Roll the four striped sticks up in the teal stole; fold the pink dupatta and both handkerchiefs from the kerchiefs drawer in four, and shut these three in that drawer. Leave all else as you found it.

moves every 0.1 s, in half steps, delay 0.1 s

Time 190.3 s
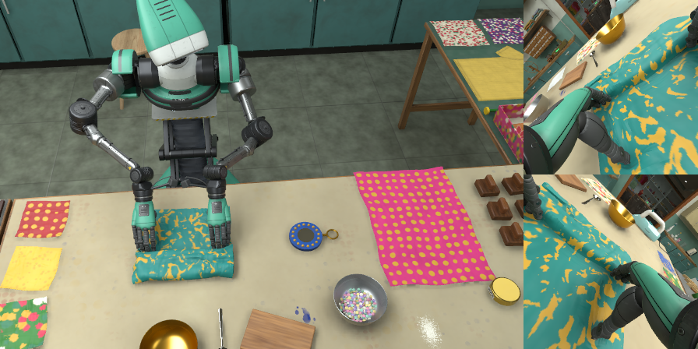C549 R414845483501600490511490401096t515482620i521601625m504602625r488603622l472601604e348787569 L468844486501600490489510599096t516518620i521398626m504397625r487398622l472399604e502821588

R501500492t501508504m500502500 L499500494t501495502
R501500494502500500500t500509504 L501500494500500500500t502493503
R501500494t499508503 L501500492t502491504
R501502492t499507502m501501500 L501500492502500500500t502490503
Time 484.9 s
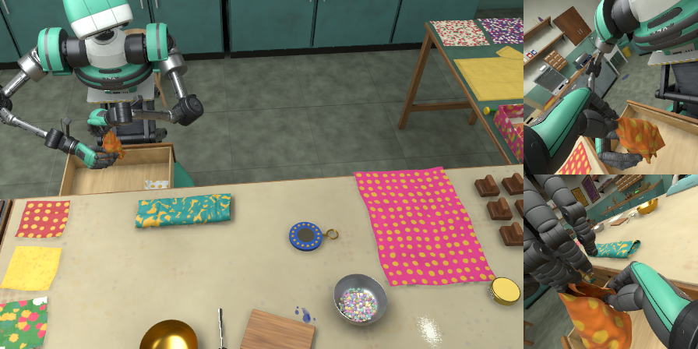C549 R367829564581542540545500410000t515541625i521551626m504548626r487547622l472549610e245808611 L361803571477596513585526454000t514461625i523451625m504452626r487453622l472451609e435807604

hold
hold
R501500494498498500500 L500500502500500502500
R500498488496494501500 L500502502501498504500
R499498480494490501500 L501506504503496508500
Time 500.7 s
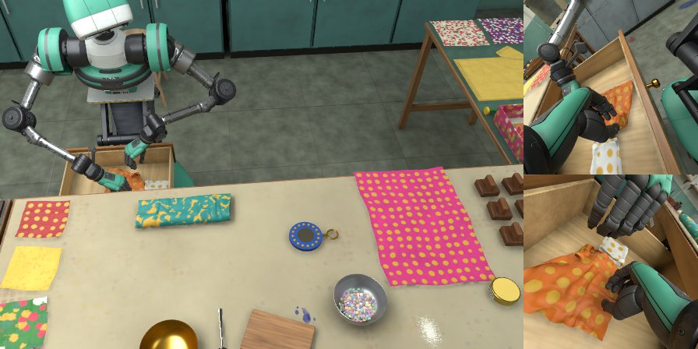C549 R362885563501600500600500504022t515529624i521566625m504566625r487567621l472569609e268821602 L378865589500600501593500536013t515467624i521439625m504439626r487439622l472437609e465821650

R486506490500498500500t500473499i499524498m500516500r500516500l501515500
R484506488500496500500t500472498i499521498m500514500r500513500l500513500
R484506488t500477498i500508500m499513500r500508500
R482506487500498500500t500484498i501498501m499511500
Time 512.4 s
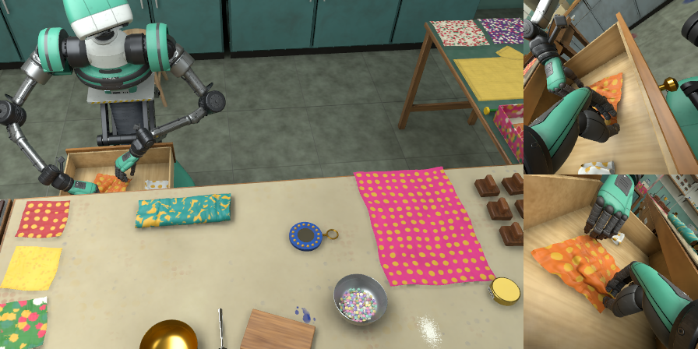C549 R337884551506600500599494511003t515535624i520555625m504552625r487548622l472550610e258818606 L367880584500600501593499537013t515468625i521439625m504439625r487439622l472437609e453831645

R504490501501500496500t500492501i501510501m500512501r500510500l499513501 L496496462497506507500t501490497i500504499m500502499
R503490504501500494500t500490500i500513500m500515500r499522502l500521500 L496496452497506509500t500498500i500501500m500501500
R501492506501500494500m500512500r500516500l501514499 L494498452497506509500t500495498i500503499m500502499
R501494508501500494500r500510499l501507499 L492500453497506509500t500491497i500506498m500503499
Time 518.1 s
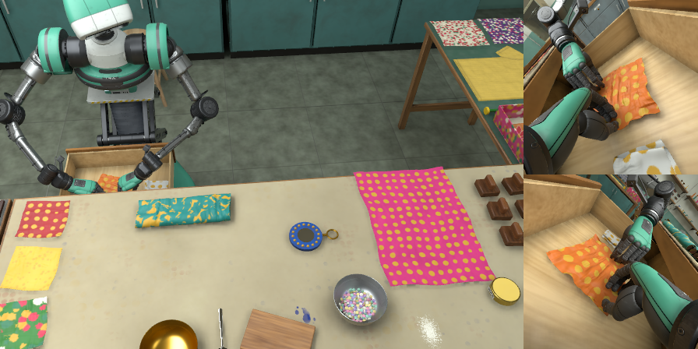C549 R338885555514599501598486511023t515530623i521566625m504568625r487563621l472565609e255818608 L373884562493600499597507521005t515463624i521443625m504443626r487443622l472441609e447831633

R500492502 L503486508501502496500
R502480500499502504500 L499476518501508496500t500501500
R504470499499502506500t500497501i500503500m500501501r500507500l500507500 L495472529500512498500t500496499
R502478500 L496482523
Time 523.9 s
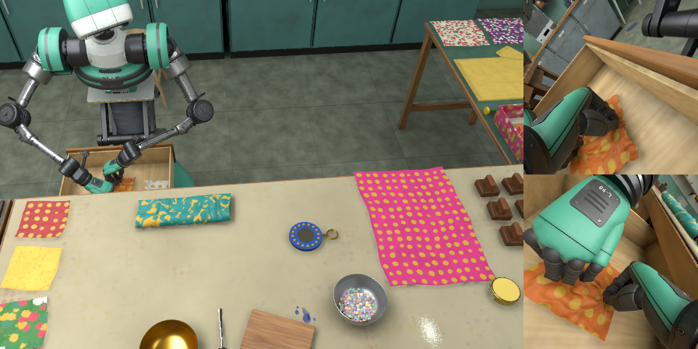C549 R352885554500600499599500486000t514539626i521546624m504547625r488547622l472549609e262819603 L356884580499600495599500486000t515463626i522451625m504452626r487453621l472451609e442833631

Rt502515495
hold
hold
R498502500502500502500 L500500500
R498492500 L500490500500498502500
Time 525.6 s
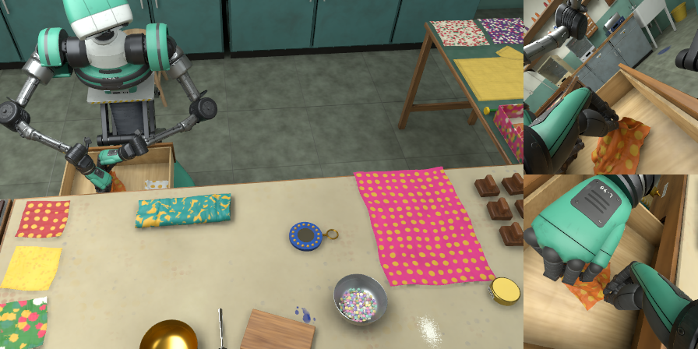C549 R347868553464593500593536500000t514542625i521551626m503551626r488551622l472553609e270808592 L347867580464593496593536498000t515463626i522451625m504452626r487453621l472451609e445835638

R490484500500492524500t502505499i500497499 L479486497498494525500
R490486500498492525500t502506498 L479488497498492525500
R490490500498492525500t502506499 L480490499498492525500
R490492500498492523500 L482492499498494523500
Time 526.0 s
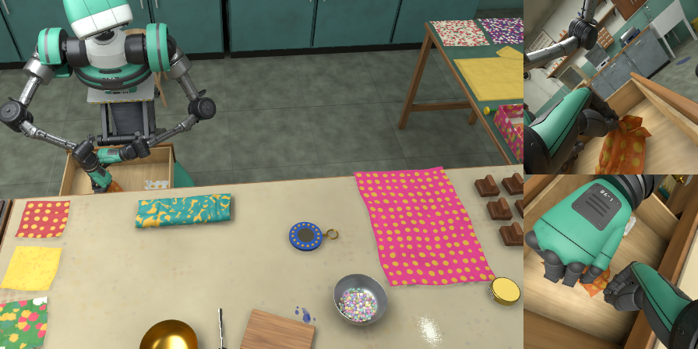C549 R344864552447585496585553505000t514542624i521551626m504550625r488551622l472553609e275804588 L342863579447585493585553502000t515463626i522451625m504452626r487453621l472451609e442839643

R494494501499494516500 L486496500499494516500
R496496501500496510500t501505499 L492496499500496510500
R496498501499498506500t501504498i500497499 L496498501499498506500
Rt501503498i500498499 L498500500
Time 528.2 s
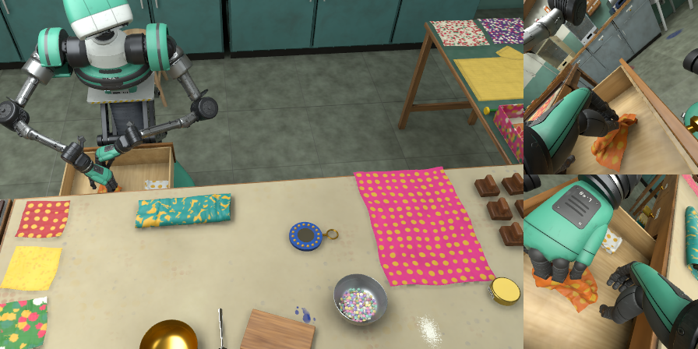C549 R351864553479598498597521511040t515519624i521574626m504574625r488575622l472577609e268809593 L346868583480598493597521512000t515462626i522451625m504452626r487453621l472451609e446834638

R513520504502500475500 L510522511504496475500
R511516504503500481500 L507518509503496481500
R509512503502500486500 L505514505502498488500
L503508504501500492500
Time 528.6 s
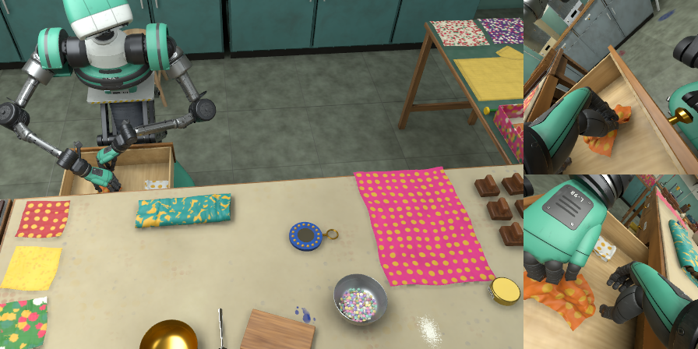C549 R354868554497600500599503511040t515519624i521574626m504574625r488575622l472577609e266813597 L349873585497600495599504516000t515462626i522451625m504452626r487453621l472451609e444834636

L500502502
L498498502500500500500
hold
L500500500
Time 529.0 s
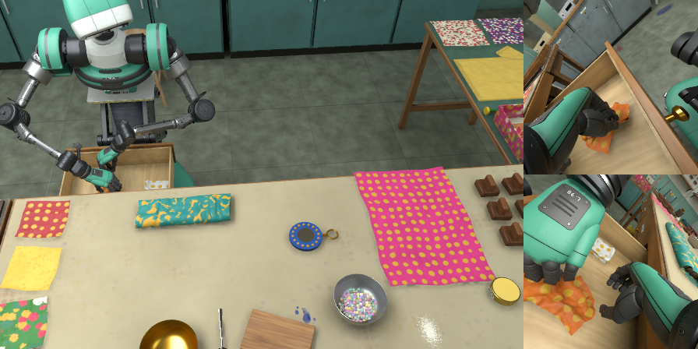C549 R355869554500600500599500511040t515519624i521574626m504574625r488575622l472577609e265814598 L350874586501600495599500516000t515462626i522451625m504452626r487453621l472451609e443834635

hold
L498498500500498500500
R498500500500496500500 L494496501
R494500503500492500500 L490492500498496500500
R490500504500490500500 L486490498496494499500
R488502504500488500500 L482488499496492499500
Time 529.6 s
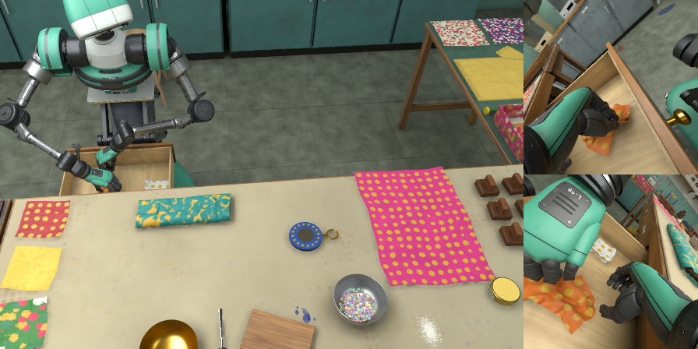C549 R355869554500600500599500514040t515519624i521574626m504574625r488575622l472577609e265814598 L349873586501600495598500518000t515462626i522451625m504452626r487453621l472451609e442835635

R488502504500486500500 L480488499496490499500
R488502504500486500500 L478486501494490499500
R488502504500486500500 L478486501494492499500
R488502504500486500500 L480486499496492499500
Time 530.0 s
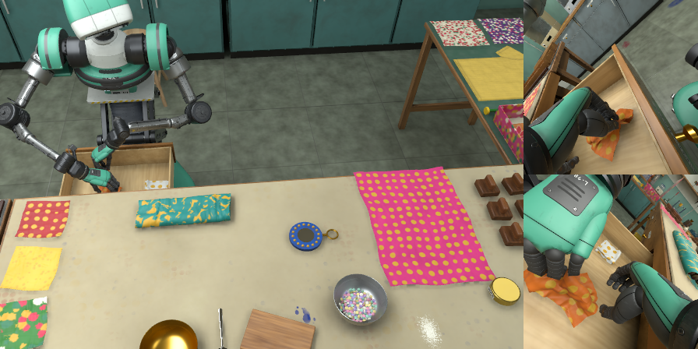C549 R352870555500600499597500523040t515519624i521574626m504574625r488575622l472577609e265814598 L344870585502600491597500524000t515462626i522451625m504452626r487453621l472451609e439836634

R488502504502488500500 L480486499496492499500
R490502502500490500500 L484488499496492499500
R492502501500492500500 L488492500496494499500
R496500503500494500500 L492496501
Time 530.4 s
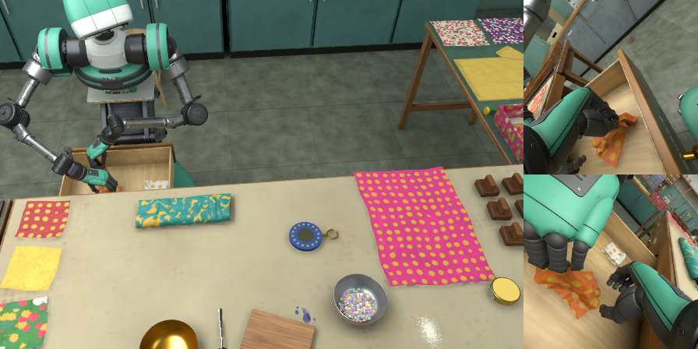C549 R350870555501600500595500532040t515519624i521574626m504574625r488575622l472577609e265814598 L340867585504599488595500530000t515462626i522451625m504452626r487453621l472451609e435838633

hold
hold
hold
R499500504504500501500t500503500i500498500r500498500l500498500 L500500500498500502500
R499500508507500503500t501507499i500496499m500498500 L500500500497500505500
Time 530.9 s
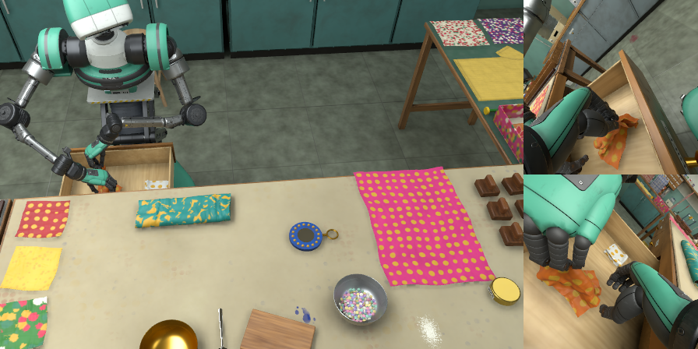C549 R349870556501600500594500535040t515519624i521574626m504574625r488575622l472577609e265814598 L339867585504599487595500531000t515462626i522451625m504452626r487453621l472451609e434838633

R501502516511498504500t500502500i500499500m500499500 L502500502493502509500
R499504520513498506500t500499500m500499500 L502500502490504512500
R500508524515498508500i500501500 L504500501490504512500
R500510524515498506500 L502500502490502512500
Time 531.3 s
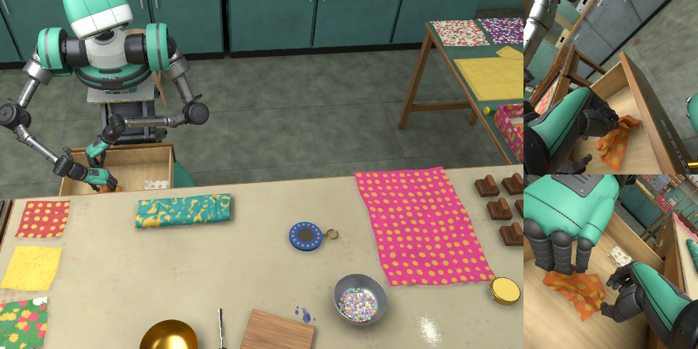C549 R349871559497600507593500536035t515522624i521572625m504573625r488573622l472575609e266815597 L339867585498598482595507530000t515462626i522451625m504452626r487453621l472451609e437838636

R500516522513500506500 L502500502488502514500
R499522518511500504500e506502499 L503500504488504514500
R501524516507500503500 L502500502488504514500
R500524512504500501500 L502500502488502514500
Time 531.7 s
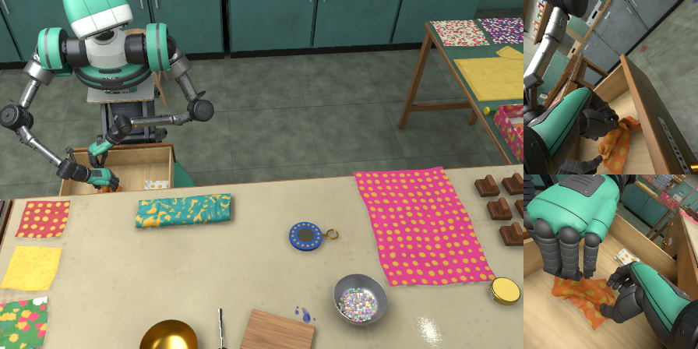C549 R349875564493598517593500536037t515521624i521572625m504573625r488573622l472575609e268816597 L339867585488596474595519526000t515462626i522451625m504452626r487453621l472451609e442838641

R499526508 L502500502490502512500
R499526506 L502500502490504512500
R501520504 L502500502491504509500
R500514502 L500502502495502507500
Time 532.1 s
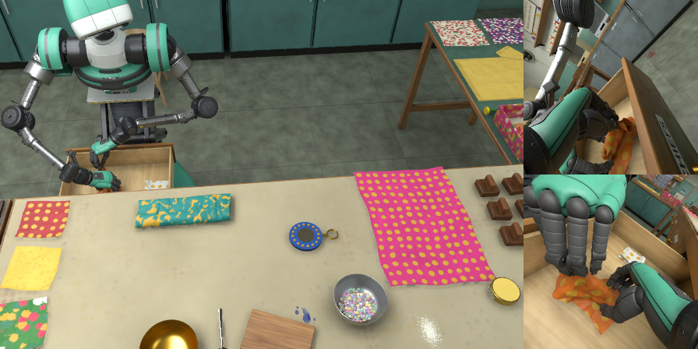C549 R349880566493598519593500536037t515521624i521572625m504573625r488573622l472575609e269817598 L339867585478592467593530522000t515462626i522451625m504452626r487453621l472451609e446837645

hold
L500500500
hold
hold
hold
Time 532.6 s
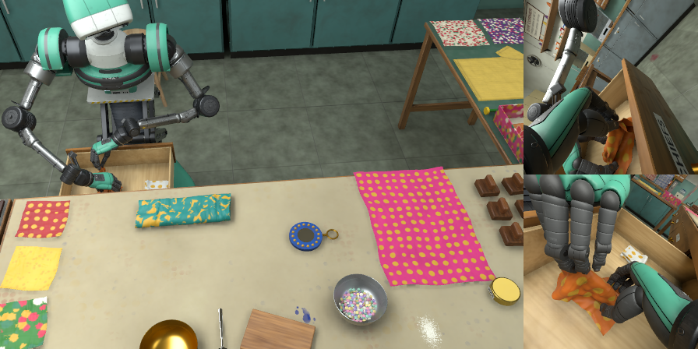C549 R349882566493598519593500536037t515521624i521572625m504573625r488573622l472575609e270818598 L339867585475590465592533520000t515462626i522451625m504452626r487453621l472451609e447837647

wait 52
Rt500502500i500499500m500498500r500497500l500498500
Rt500504500i500496500m500495500r500495500l500496500
Rt500504500r500495500l500495500
Rt500504500i500496500m500495500r500495500l501495500
Rt500504500i500496500m500495500r500495500l501494500
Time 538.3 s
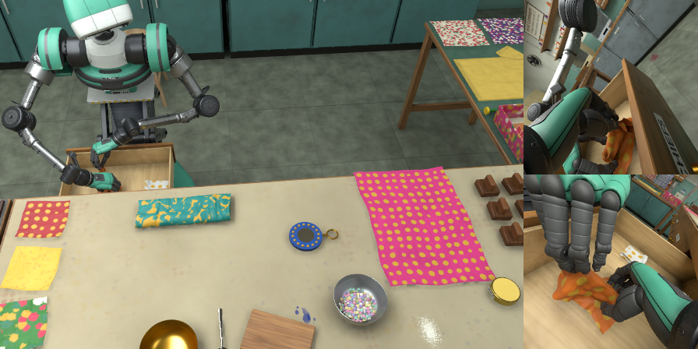C549 R349882566493598519593500536030t515524624i521569625m504569625r488568622l472571610e270818598 L339867585475590465592533520000t515462626i522451625m504452626r487453621l472451609e447837647

Ri500496500m500495500r500495500l500495500
Rt500504500i500496500m500495500r500494500l500495500
Rt500504500i500496500m500495500r500494500l500494500
Rt500504500i500496500m500495500r500494500l500494500
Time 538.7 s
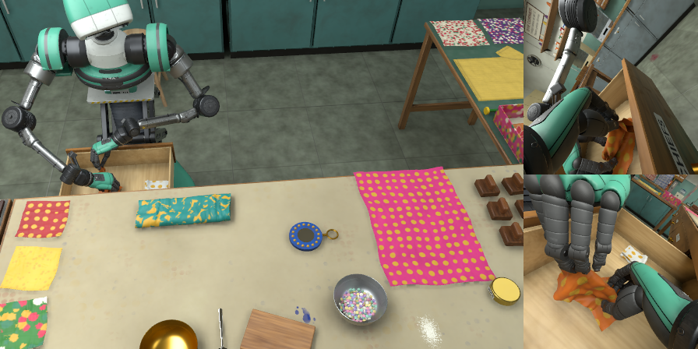C549 R349882566493598519593500536020t515528624i521564625m504563625r488562622l472564610e270818598 L339867585475590465592533520000t515462626i522451625m504452626r487453621l472451609e447837647

Rt500504500i500496500m500495500r500494500l500494500
Rt500504500i500496500m500495500r500494500l500494500
Rt500504500i500496500m500495500r500494500l500494500
Rt500504500i500496500m500495500r500494500l500494500
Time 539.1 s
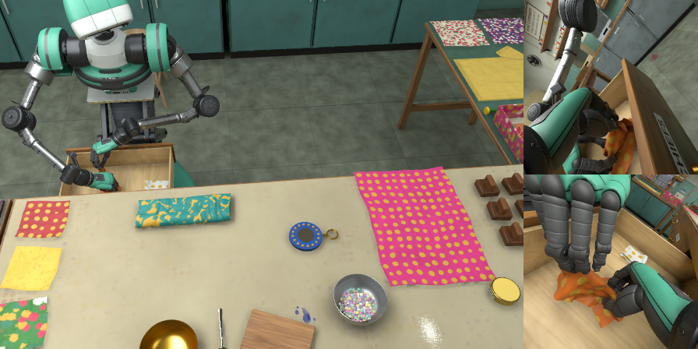C549 R349882566493598519593500536009t515534624i521559625m504556625r488554622l472557610e270818598 L339867585475590465592533520000t515462626i522451625m504452626r487453621l472451609e447837647

Rt500504500i500496500m500495500r500495499l500494499
Rt500505500i500495500m500495500
Rt500505500i500495500m500495500
Rt500505500i500495500r500499500
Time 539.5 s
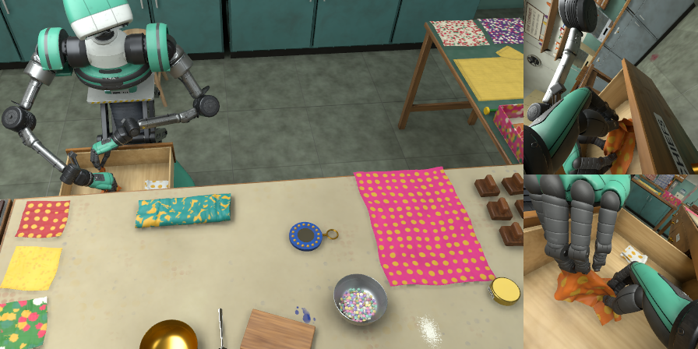C549 R349882566493598519593500536000t515538624i521554625m504550626r487548621l472549609e270818598 L339867585475590465592533520000t515462626i522451625m504452626r487453621l472451609e447837647

Rt499506500i500494499
Rt499507499i500494498
Rt500506498i499495498
Rt500510496i499493497m501496498
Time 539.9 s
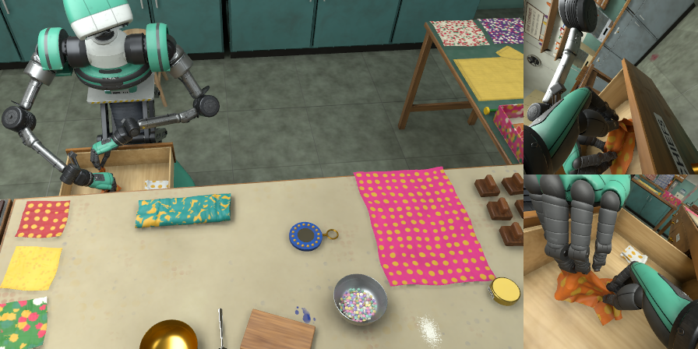C549 R349882566493598519593500536000t515539626i522552626m504549626r487547621l472549609e270818598 L339867585475590465592533520000t515462626i522451625m504452626r487453621l472451609e447837647

Rt501514495i499490497m501495497
hold
hold
hold
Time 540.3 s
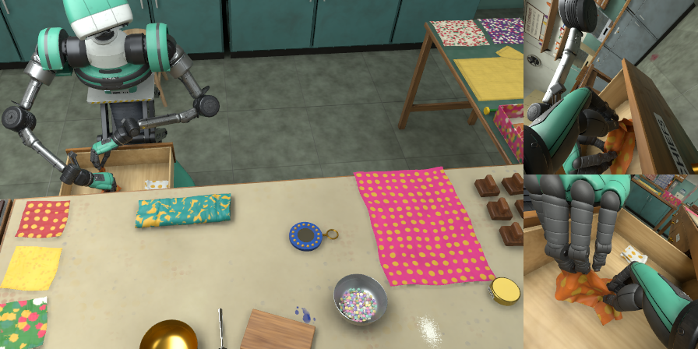C549 R349882566493598519593500536000t515539625i522552626m504548626r487547621l472549609e270818598 L339867585475590465592533520000t515462626i522451625m504452626r487453621l472451609e447837647

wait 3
R500496500
R500492498500500502500
R499488496499502504500
R501484494499502504500
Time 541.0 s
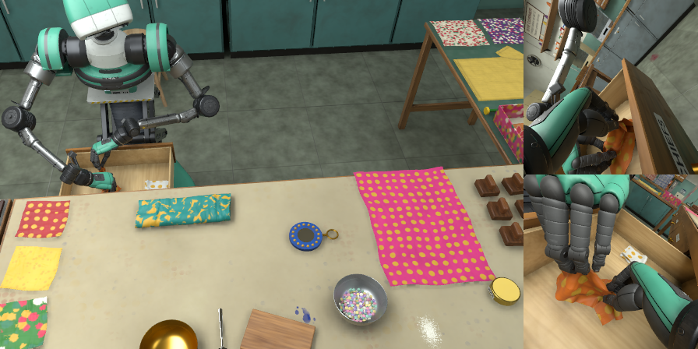C549 R349881566492598519593500536000t515539625i522552626m504548626r487547621l472549609e270818598 L339867585475590465592533520000t515462626i522451625m504452626r487453621l472451609e447837647

R499482494499502504500
R499482494499502504500
R499486496499502504500
R501490496498502502500
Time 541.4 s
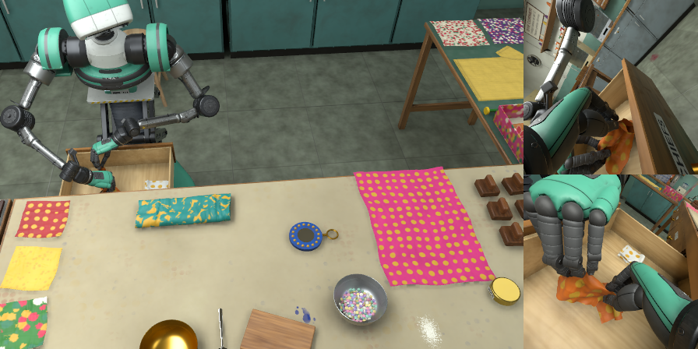C549 R348878565489598518594504535000t515539625i522552626m504548626r487547621l472549609e270816597 L339867585475590465592533520000t515462626i522451625m504452626r487453621l472451609e447837647

R500494498
hold
hold
hold
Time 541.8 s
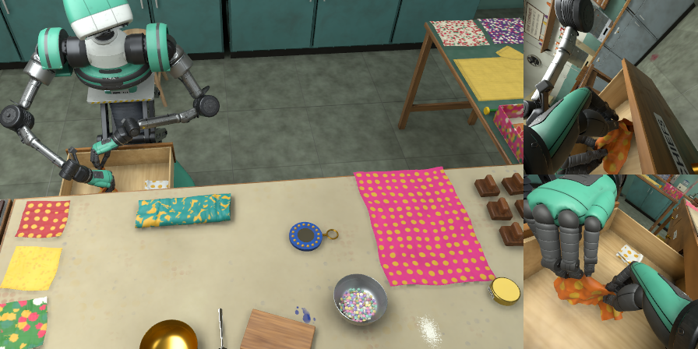C549 R348876564489598518594505534000t515539625i522552626m504548626r487547621l472549609e269815597 L339867585475590465592533520000t515462626i522451625m504452626r487453621l472451609e447837647

R498496498498502502500 L502496498500502502500
R495490493497502505500 L501494492501504504500
R492484487495504505500 L500490488503508508500
R489480483493506507500 L501488484506512511500
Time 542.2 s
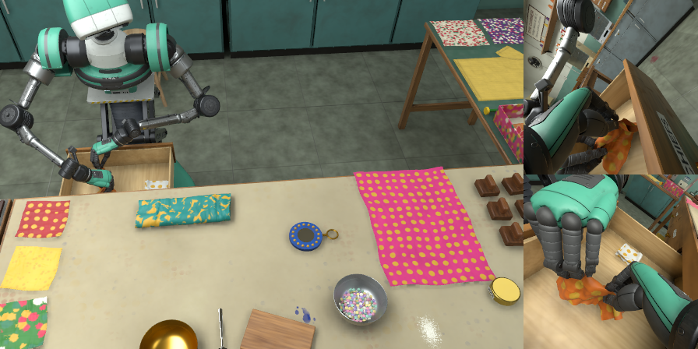C549 R348875563487598516594507533000t515539625i522552626m504548626r487547621l472549609e269815596 L339866584473590466592535519000t515462626i522451625m504452626r487453621l472451609e448836645

R487478480491508509500 L501486482506514511500
R484480478492510511500 L501488480506514511500
R482484477490510514500 L501490480506514511500
R480486475488512514500 L501492482506514511500
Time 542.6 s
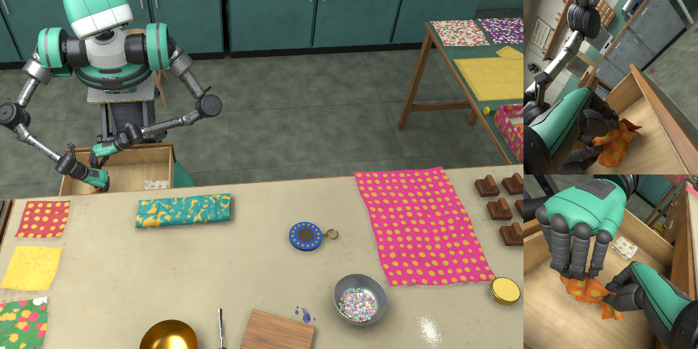C549 R344871559480597511595516526000t515539625i522552626m504548626r487547621l472549609e267812595 L339864580462589474590542511000t515462626i522451625m504452626r487453621l472451609e451831638

R480490477488512514500 L499492482506514511500
R482492478490512514500 L499492484506512511500
R485496482492510511500 L498494488503510508500e496494485
R488498490493506507500 L499496492503508506500
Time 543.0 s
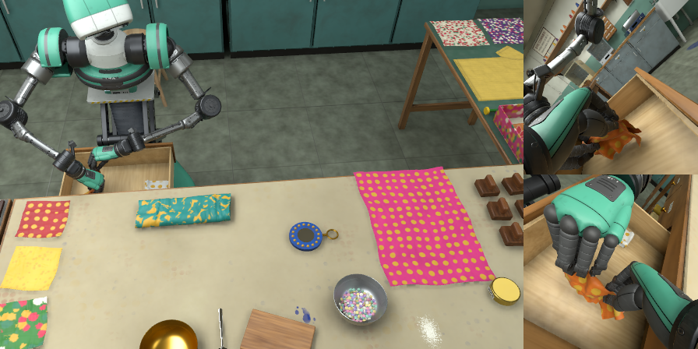C549 R340869553471596506595528515000t515539625i522552626m504548626r487547621l472549609e266809594 L339862577453586481587548505000t515462626i522451625m504452626r487453621l472451609e451828633

R493498495497502505500
hold
hold
hold
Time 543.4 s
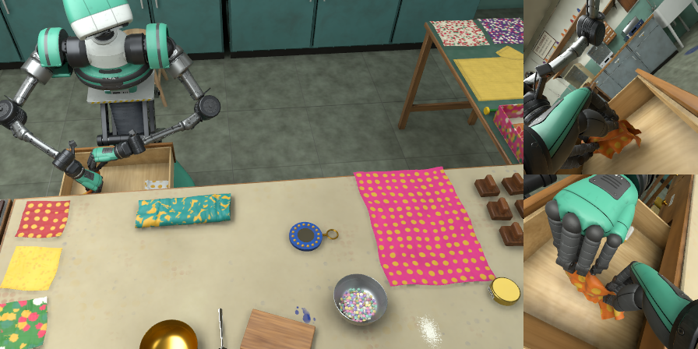C549 R338869552468595505594531513000t515539625i522552626m504548626r487547621l472549609e266808594 L339862576451586483587550503000t515462626i522451625m504452626r487453621l472451609e450827632

hold
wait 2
R507498503501500496500 L505498503499500496500
R515496506503500491500 L513496506500498490500
R526494510504500487500 L522494511501498484500
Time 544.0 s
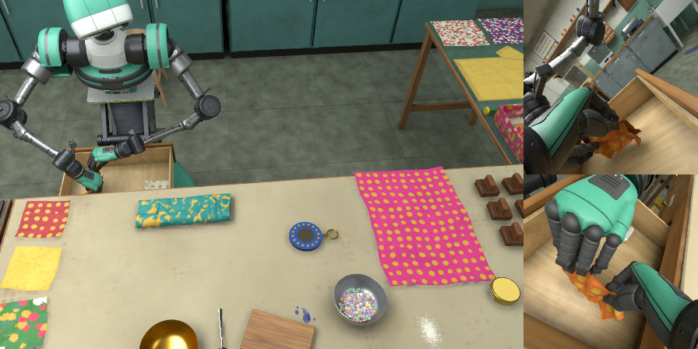C549 R339869553469595505595530513000t515539625i522552626m504548626r487547621l472549609e266808594 L339862576452586483587549503000t515462626i522451625m504452626r487453621l472451609e450827632

R533494515505500483500e502504502 L529492514501498480500
R537494516505498481500 L533494515502498477500
R539494516505498481500 L533494517502496475500
R541496518507500479500 L533494517502496473500
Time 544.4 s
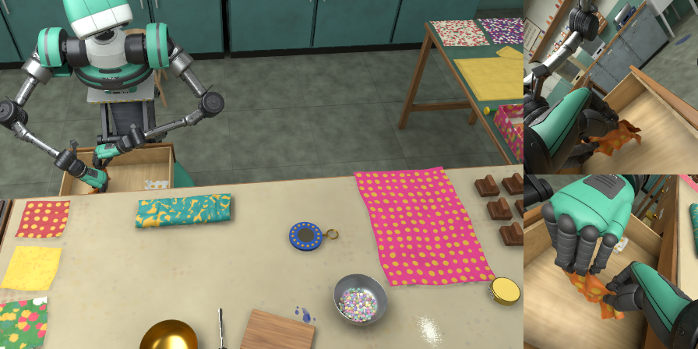C549 R346867555481598508597518515000t515539625i522552626m504548626r487547621l472549609e266809595 L345861579465592483593536505000t515462626i522451625m504452626r487453621l472451609e455822631

R541494516507500479500 L535496517502496473500
R539498516507500479500 L535496515502496473500
R539498516507500479500 L535498515504496473500
R541500518507500479500 L535498517504496475500
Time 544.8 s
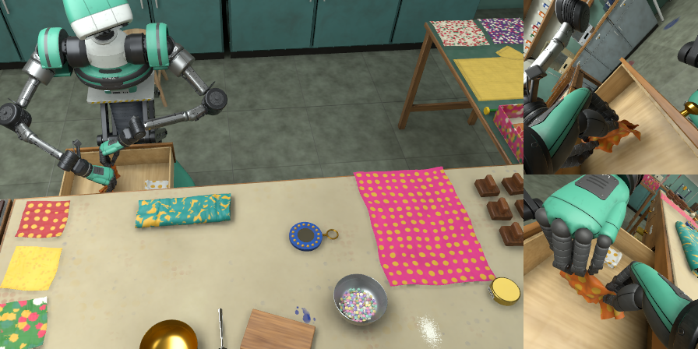C549 R355867559496599512599502515000t515539625i522552626m504548626r487547621l472549609e268813596 L354860582484597483598517508000t515462626i522451625m504452626r487453621l472451609e458817631

R541500516507500479500 L533498517502496475500
R539502516505500479500 L533498517502496473500
R541502516505500479500 L535500517502496473500
R541502516507500481500 L535502517502496475500
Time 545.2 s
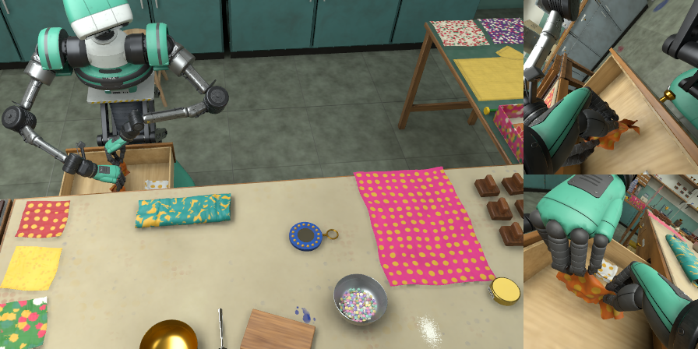C549 R365867562512598517598486515000t515539625i522552626m504548626r487547621l472549609e271818598 L362860586504599485599498512000t515462626i522451625m504452626r487453621l472451609e460814630

R539504516507500481500e515518508 L533504515502496475500
R539504516507500479500e513520508 L533504515502496475500
R537506514505502481500 L529502514502498477500
R528504512504502485500 L522502511501498482500
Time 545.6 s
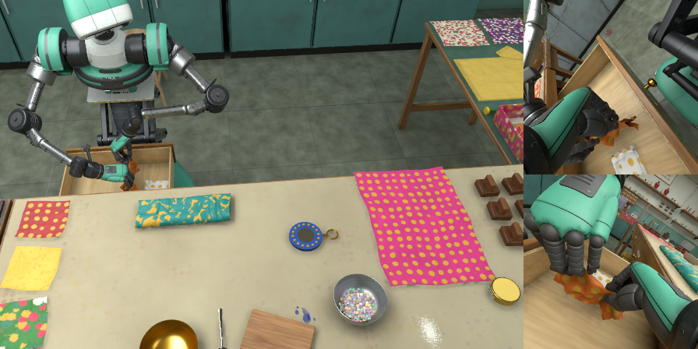C549 R374868566526594522594471514000t515539625i522552626m504548626r487547621l472549609e274822599 L370861589522597486597480515000t514462626i522451625m504452626r487453621l472451609e460812629

R517502507502500489500 L515502508502498488500
R509506505501500494500 L505506505501500492500
R500510502501500496500 L496512501501500496500
R494516499501500494500 L490518500501498496500
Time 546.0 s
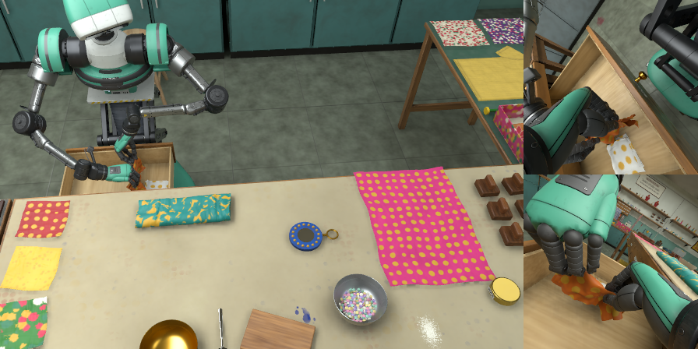C549 R379869568534591523592463513000t515539625i522552626m504548626r487547621l472549609e277826601 L374861591532594487594470516000t514462626i522450625m504452626r487453621l472451609e460812627

R489520498501502494500 L486522498
R488524498503502493500 L484524499499500496500
R484524499501502494500 L482526499
R484522499 L480526499
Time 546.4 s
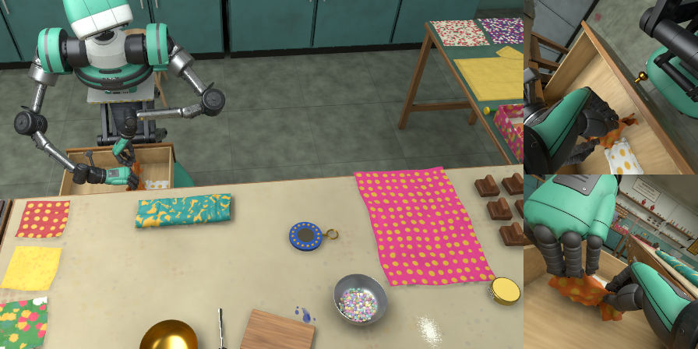C549 R377873567538589524590458512000t515539625i522552626m504548626r487547621l472549609e276828604 L371866591535593488593467516000t514462626i522450625m504452626r487453621l472451609e456815625

R481520497 L479524497
R480520499 L477522498
R477516498 L475522498e482508489
R477514498500498502500 L475520498
